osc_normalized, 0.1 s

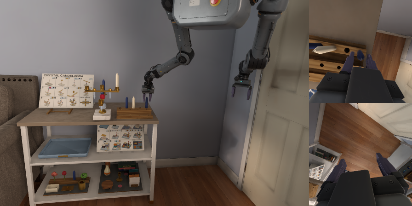R 533 -33 949, 0 0 -100, 0 -100 0, 94. L 278 617 845, 22 26 -94, 77 -64 0, 38. Base. Camera -938 -453 1225, 75 61 -24, 64 -77 5

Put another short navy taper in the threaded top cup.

[0.000, 0.000, 0.000, 0.000, 0.000, 0.000, -1.00, 0.015, 0.011, -0.035, 0.000, 0.000, 0.000, 0.19, 0.000, 0.000, 0.000]
